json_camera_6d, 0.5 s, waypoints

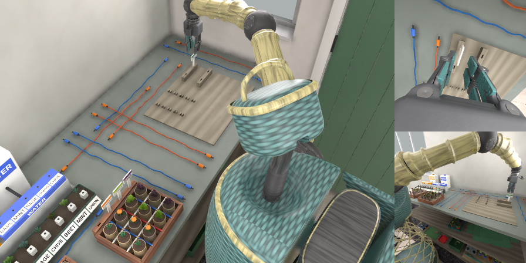R -20 -425 1853, 0 66 75, 87 36 -32, 28. Base. Camera 2060, 1 -67 -75
{"arm": {"position": [-0.020, -0.425, 1.853], "rotation": [0.485, -0.653, 0.582, 0.875, 0.363, -0.321], "gripper": 0.028}, "base": [0.000, 0.000, 0.000]}

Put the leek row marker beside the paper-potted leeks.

{"arm": {"position": [-0.023, -0.388, 1.892], "rotation": [0.498, -0.649, 0.575, 0.867, 0.368, -0.335], "gripper": 0.028}, "base": [0.000, 0.000, 0.000]}
